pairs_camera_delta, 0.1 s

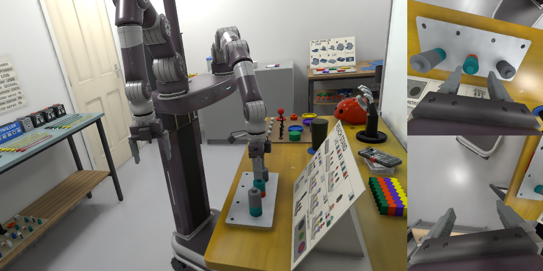R -166 71 917, 13 92 37, 99 -12 -3, 94. L 199 127 996, 13 92 36, 30 -38 87, 58. Base. Camera 1364, -13 -92 -37

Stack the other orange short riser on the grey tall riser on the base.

R: position x=+0 y=+0 z=+0 rotation rx=-0.1 ry=+0.0 rz=+0.0 | L: position x=+12 y=-40 z=+21 rotation rx=+0.5 ry=-0.1 rz=+0.0 | base forward=+0 left=+0 turn_left=+0.0
